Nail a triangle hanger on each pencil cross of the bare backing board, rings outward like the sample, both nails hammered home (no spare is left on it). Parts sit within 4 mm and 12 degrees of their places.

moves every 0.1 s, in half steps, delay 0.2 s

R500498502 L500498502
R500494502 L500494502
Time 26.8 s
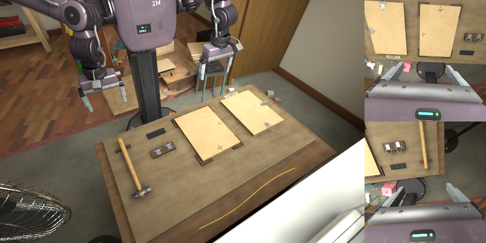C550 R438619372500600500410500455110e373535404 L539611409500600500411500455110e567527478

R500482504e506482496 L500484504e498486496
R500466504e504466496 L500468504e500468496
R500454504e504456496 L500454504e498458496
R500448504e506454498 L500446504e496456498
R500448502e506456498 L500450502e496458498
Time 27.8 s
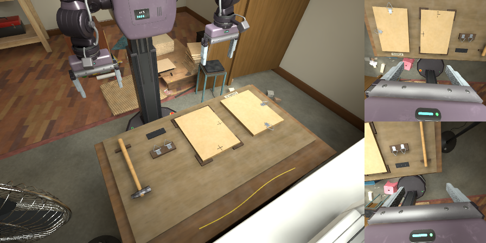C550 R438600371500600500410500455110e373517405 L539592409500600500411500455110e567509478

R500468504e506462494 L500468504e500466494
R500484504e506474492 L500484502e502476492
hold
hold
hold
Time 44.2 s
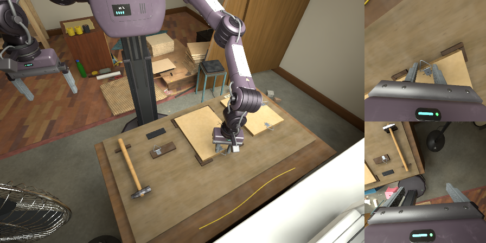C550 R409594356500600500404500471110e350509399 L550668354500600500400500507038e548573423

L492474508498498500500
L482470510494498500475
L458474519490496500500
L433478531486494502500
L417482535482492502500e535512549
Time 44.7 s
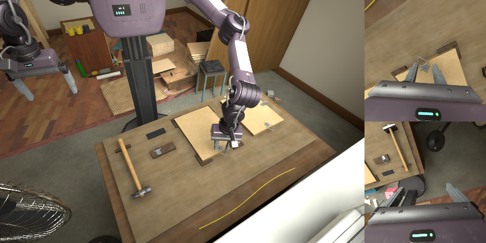C550 R409594356500600500404500471110e350509399 L545663356500600496400500505038e555573429

L409486536480492502500
L405490538480492502500
L407492536480492500500
L407494536480492500500
L409498538480492500500
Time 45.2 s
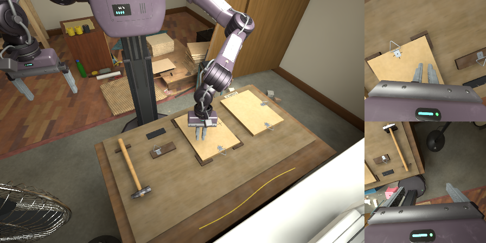C550 R409594356500600500404500471110e350509399 L518659366501597476400501496013e562578441

L409500538480492500500
L409500536480492500500
L409502536480492498500e476528494
L411506536480492498500e470530489
L423514533482494498500e470528491
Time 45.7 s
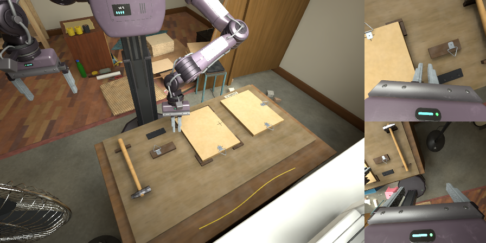C550 R409594356500600500404500471110e350509399 L496659375505591460401500489013e558585443

L442518527486496498500e476520490
L466518517492496500500
L488516508
L500510502
hold
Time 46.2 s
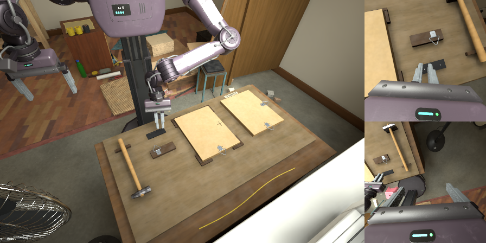C550 R408594356500600500404500471110e350509399 L482664381508587451401500484013e552590441

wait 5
L502500502
hold
hold
hold
L502502502
L500508502
L500512502
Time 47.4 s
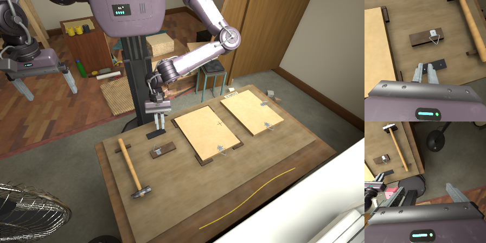C550 R408594356500600500404500471110e350509399 L482665381508587451401500484013e553590441

L500514500498502500500
L500512500
L500506502
hold
hold
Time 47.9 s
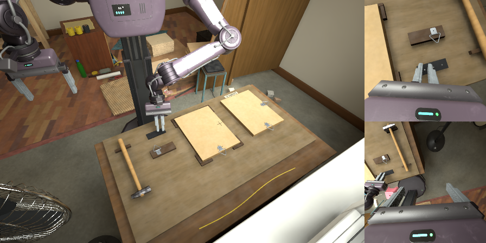C550 R408594356500600500404500471110e350509399 L482668381508586450401500485013e553589440

L502500502500500500487
hold
hold
hold
hold
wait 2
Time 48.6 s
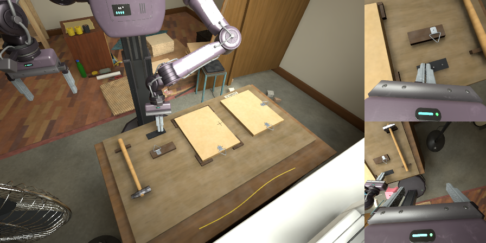C550 R408594356500600500404500471110e350509399 L482668381508586450401500485002e553589440

hold
L500496502
L500490502
L502478502
L504468502
L518462496504500502500e506502512
L538464489508498502500e514498512
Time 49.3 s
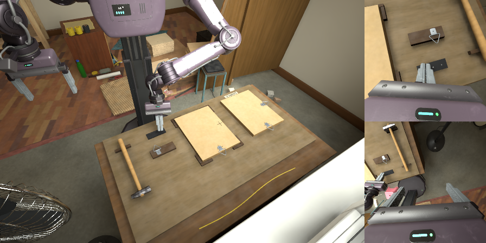C550 R408594356500600500404500471110e350509399 L482665381508586450401500485002e553590441

L564472481510498504500e526482516
L586484473510498504500
L597490468506500502500
L599492466
L599492466
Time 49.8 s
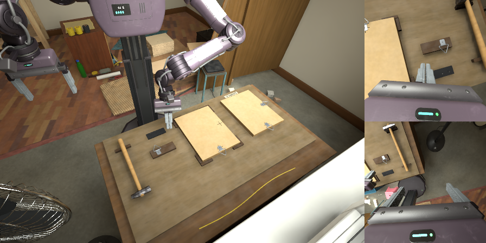C550 R409594356500600500404500471110e350509399 L501658374505590457401498484002e561584447

L597494466
L597496466
L599498466e520472510
L599502466
L595504468
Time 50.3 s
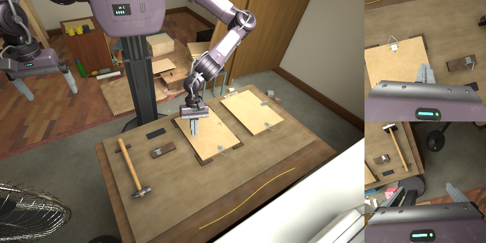C550 R409594356500600500404500471110e350509399 L528657364505590457401498485002e569576453

L578506473
L562510479
L536516489
L512520498
L500518502
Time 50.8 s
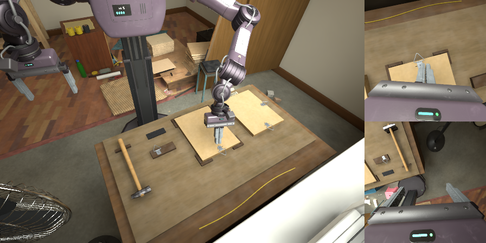C550 R409594356500600500404500471110e350509399 L547660357505590457401498485002e570574454

L498512502
hold
hold
hold
hold
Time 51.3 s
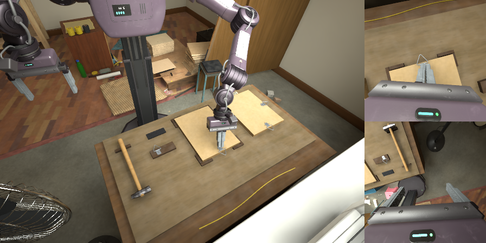C550 R409594356500600500404500471110e350509399 L547663357505590457401498484002e570575454

hold
L498498502
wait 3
L502498498
L504496494
L504496494
hold
L500504502
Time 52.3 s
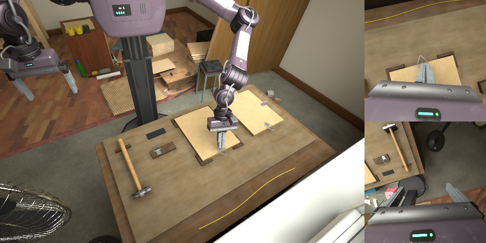C550 R409594356500600500404500471110e350509399 L548663356505590457401498485002e570575453

L500510502
L500502504
L500490504
hold
hold
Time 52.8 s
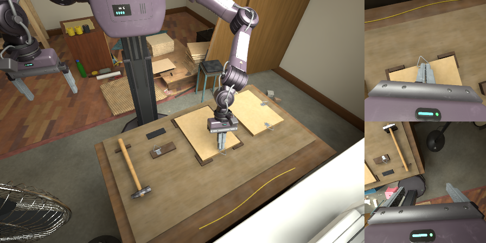C550 R409594356500600500404500471110e350509399 L548663356505590457401498485002e569575453

hold
L498506500
L500512500
L500502502
L500490504
hold
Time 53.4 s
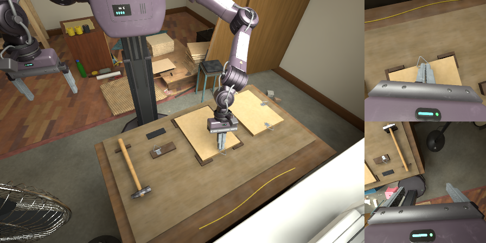C550 R409594356500600500404500471110e350509399 L548664355505590457401498485002e569576453

hold
hold
hold
hold
hold
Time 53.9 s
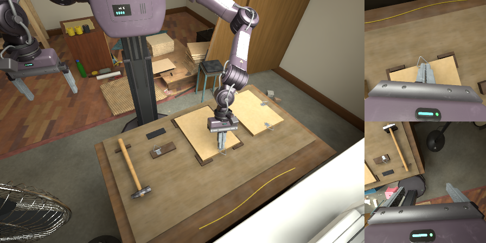C550 R409594356500600500404500471110e350509399 L548663356505590457401498484002e569575453

hold
L502498502496500504500
L504498502492500508500
L502498504492500506500
L500498502
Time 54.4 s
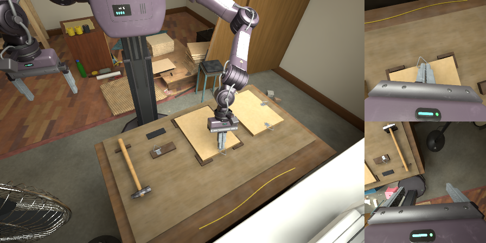C550 R409594356500600500404500471110e350509399 L548663356504589455401496484002e570575455

hold
hold
hold
hold
L500498506
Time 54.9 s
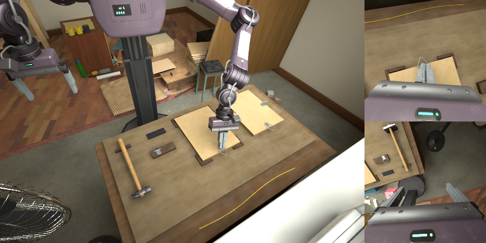C550 R409594356500600500404500471110e350509399 L548663355502588453401494485002e570575456

L500500508
L500506506e498498492
L498510502
L498500500
L498492502
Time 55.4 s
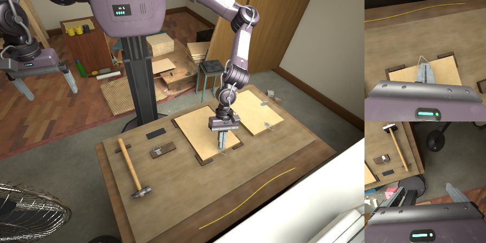C550 R409594356500600500404500471110e350509399 L549664356502588453401494485002e571575456

L498490502
hold
hold
hold
hold
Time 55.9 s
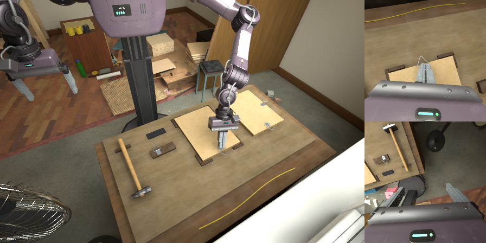C550 R409594356500600500404500471110e350509399 L548663356502588453401494485002e571574456

hold
hold
L500498500
L500500500
L500506500
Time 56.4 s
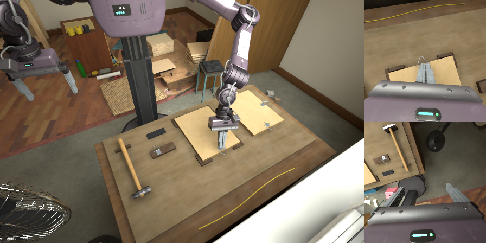C550 R409594356500600500404500471110e350509399 L548663356502588453401494485002e571575456

L500510502
L500500502
L500492504
L500490502
hold
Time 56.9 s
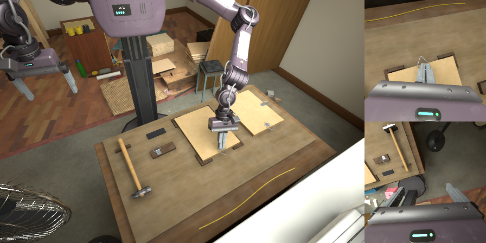C550 R409594356500600500404500471110e350509399 L548664356502588453401494485002e571575456

hold
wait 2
L500498504
L500498506
L498500504500500500512
L498500502
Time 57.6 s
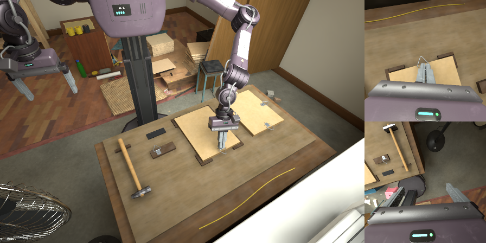C550 R409594356500600500404500471110e350509399 L548663356502588453401494485002e571575457

hold
hold
hold
hold
hold
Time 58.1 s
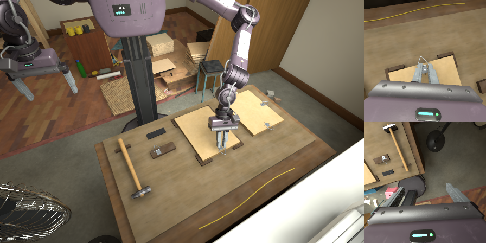C550 R409594356500600500404500471110e350509399 L548663356502588453401494485014e571575456

hold
L500492502
L500486502
L500474502
L502464502
L516456496492504496500
L534454491480510492500
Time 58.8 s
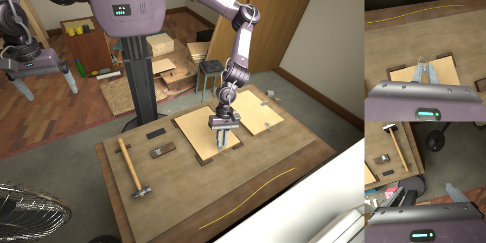C550 R409594356500600500404500471110e350509399 L548659356502588453401494485014e572573457

L560460483464516489500
L580470475450522491500
L590476474444526495500
L590480474444526499500
L570486481454520501500
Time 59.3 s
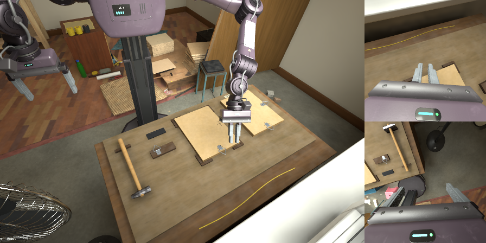C550 R409594356500600500404500471110e350509399 L563649351499570429400498500014e576569471

L544490489468514501500e494514490
L520494496484508502500e496508488
L506496500494502500500
hold
hold
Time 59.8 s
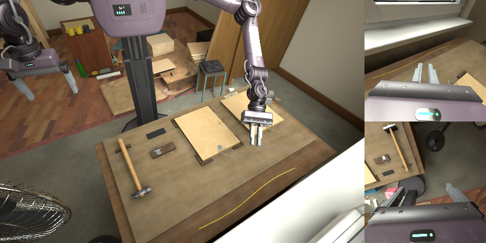C550 R409594356500600500404500471110e350509399 L577647347487546412401499514014e575571471

hold
R500500502
R502502500500498500500
R506504498498496500500
R510508496496494498500
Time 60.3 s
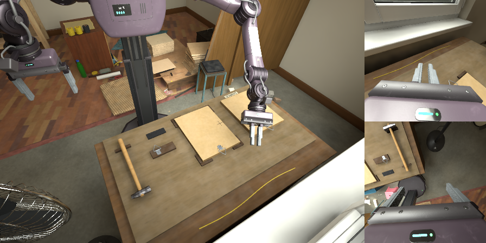C550 R409594356500600500405500470110e350509399 L577647347488546412401500514014e575571471

R512510496496490498500e508510484
R516512496496488498500e510512482
R522516494496488498500e512512480
R528520492494486498500e514516476
R532522491494482496500e516516476
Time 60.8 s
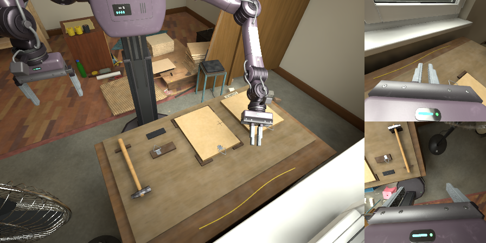C550 R414597354501600497408500462110e352512396 L577647347488546412401500514014e575571471

R536524493494480494500e516518476
R542526493492480494500e514524474
R546528495492480494500e516528472
R550528497492480492500e518532472
R556530497490478490500e516534472
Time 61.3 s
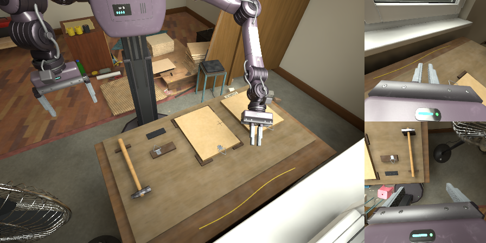C550 R425605351507599492416501446110e356518389 L577647347488546412401500514014e575571471

R560532499490478488500e516540472
R564532503490478488500e518546472
R568532505490478486500e520548474
R570530507488480484500e516552478
R572528507488482482500e516556480
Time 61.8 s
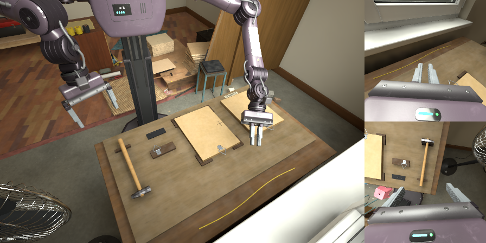C550 R445615351521597485431504428110e360529382 L577647347488546412401500514014e575571471

R572526509488484482500e516560482
R570524511488488480500e514564486
R568522513490490480500e512568492 Le498506494
R564518511490492480500e512572496
R560516509488496480500e510576502
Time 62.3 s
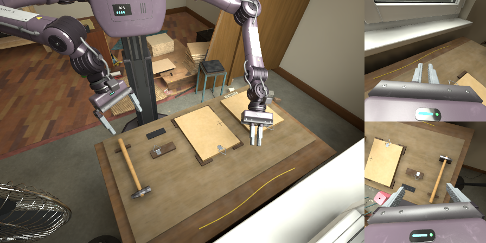C550 R463621353538590480441507419110e364545378 L577647347488546412401500514014e575571471

R554514507488500480500e510572506
R548514503490504482500e508574510
R538514499490508484500e506576516
R528514496492512484500e504576524
R516516494492514486500e499572530
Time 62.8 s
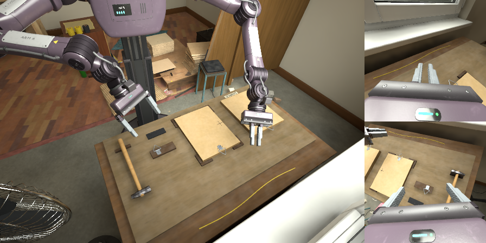C550 R478626354552580471441509419110e366566380 L577647347488546412401500514014e575571471

R506520492494516490500e499572536
R500522492498518490500e499570540
R494522494502518488500e495566546
R490524498504516488500e491560550
R490522500506514486500e491554552
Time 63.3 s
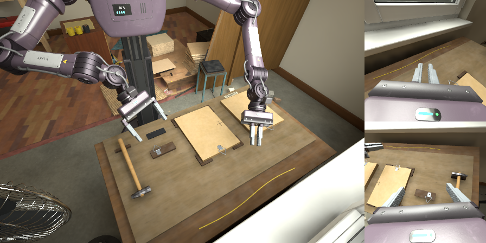C550 R480632352555574460431514429110e365585391 L577647347488546412401500514014e575571471

R490520500506514482500e487548554
R488516500506512480500e485542558
R486512500504510478500e485536560
R482508496502508478500e483532558
R474508492500510480500e483526558
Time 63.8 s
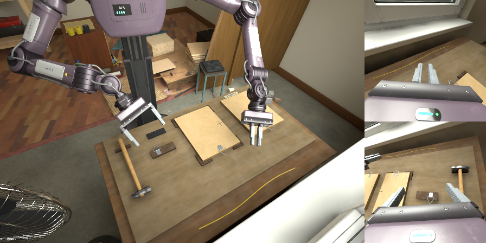C550 R478637351562566458426529439110e361597406 L577647347488546412401500514014e575571471

R468506487498512480500e483520558
R462506485496512482500e483516556
R456508483494512486500e485514552
R452508481494512488500e485510550
R448508483492512490500e487506548
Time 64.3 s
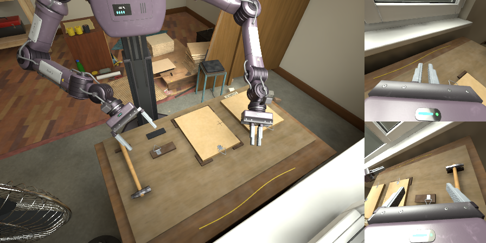C550 R467640347567554449426542447110e355602422 L577647347488546412401500514014e575572471

R446508485492512494500e487504546
R446508487492512496500e489502540
R448506487492512496500e489500536
R450506489492512498500e491500532
R454506491492510500500e494498528
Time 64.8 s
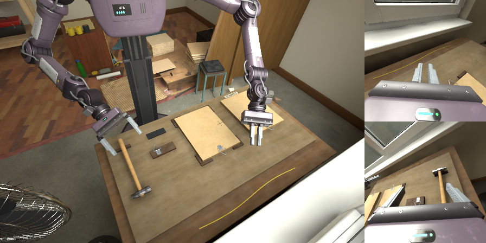C550 R455642343564547439423542451110e351603435 L577647347488546412401500514014e575572471

R458504493494508500500e496498524
R464504495494506500500e496498520
R470504497494506500500e496500516
R476502498496506502500e498500512
R484500498e500500506
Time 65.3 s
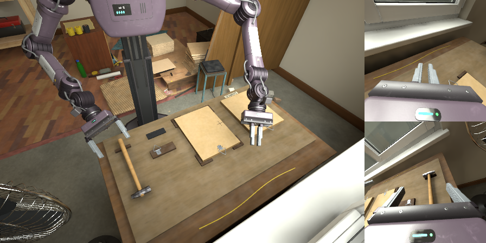C550 R444643341560543432420539455110e349602442 L577647347488546412401500514014e575572471

R490500500
R494500502
hold
hold
hold
hold
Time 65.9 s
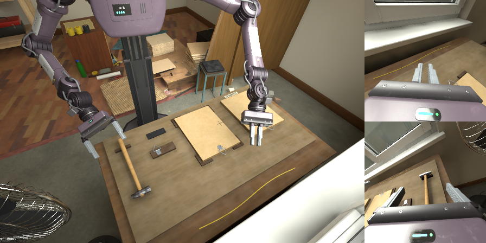C550 R442643341558542431419538455110e348601443 L577647347488546412401500514014e575572471

R498498502
R496498502
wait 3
R502508504498500500460
R506518506498500500460
R510532508500500500460
R516544510
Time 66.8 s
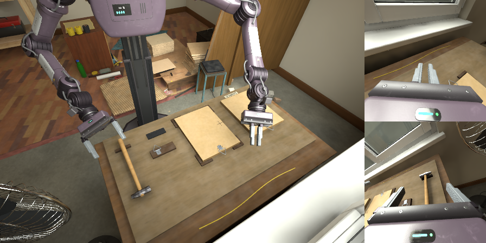C550 R442645341558542430419538455110e349602443 L577647347488546412401500514014e575572471

R518550512498502498500
R516550512498502500460
R512538510500500500460
R508522506500500500460
R502512504500500500460
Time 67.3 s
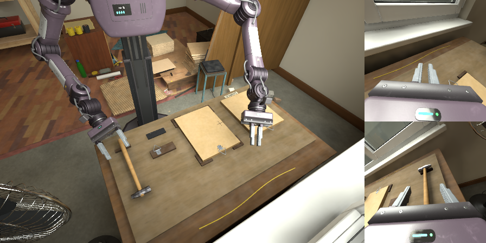C550 R447658343558541430419538455070e356607445 L577647347488546412401500514014e575572471

R498504502500500500460
R498498502500500500473
R498498502
hold
hold
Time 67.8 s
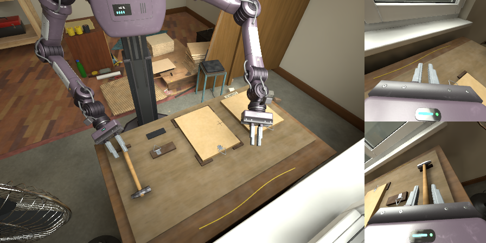C550 R448659344558541430419538455030e357608445 L577647347488546412401500514014e575572471

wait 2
R500502502
R502508504
R504516506
R508520506
R510522508
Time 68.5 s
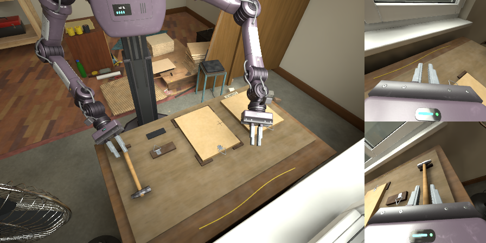C550 R448661344558542430419538456026e358608445 L577647347488546412401500514014e575572471

R508524508502500500500
R506522508
R504516506
R502510504
R500506502
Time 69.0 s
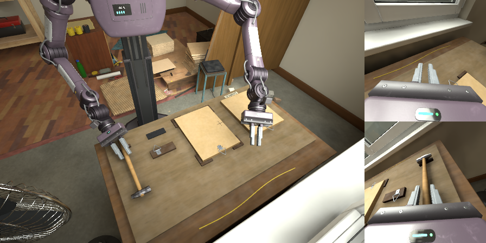C550 R451667346558542430419538456026e361610446 L577647347488546412401500514014e575572471

hold
hold
R500498502500500498495
hold
R498500502500500500495
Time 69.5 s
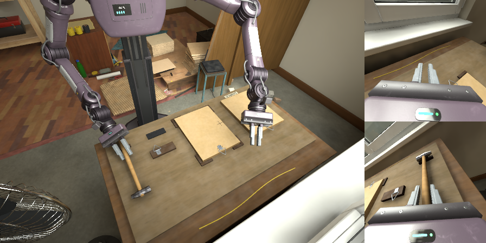C550 R451668346558542430419539456026e362611446 L577647347488546412401500514014e575572471

hold
R498498500500500500495
R498498500
hold
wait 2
R498500502500500500495
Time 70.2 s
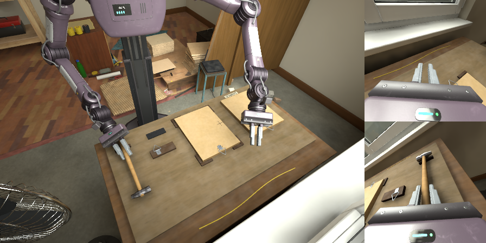C550 R451668346558542430419539456019e362611446 L577647347488546412401500514014e575572471

hold
R498500502500500500495
R498500502500500500504
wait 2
R498494502
R498486502
R498476500
R498466500
R498454500
